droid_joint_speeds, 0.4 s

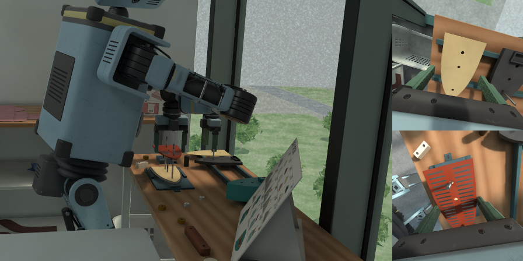R joints 82 18 -97 128 67 -92 -147, 241 -30 913, 0 0 -100, 98 -22 0, 87. L joints 77 29 -80 75 69 -82 -145, 532 184 854, 0 -1 -100, -20 -98 1, 103. Torso joints 497. Base. Camera -567 -1698 1394, 47 86 -21, 88 -47 6

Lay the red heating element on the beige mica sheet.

[-0.20, 0.00, -0.24, -0.23, -0.33, 0.22, -0.11, 0.29, -0.05, 0.00, -0.01, -0.01, -0.03, 0.05, 0.00, 0.06, 0.000, 0.000, 0.000, 0.000]
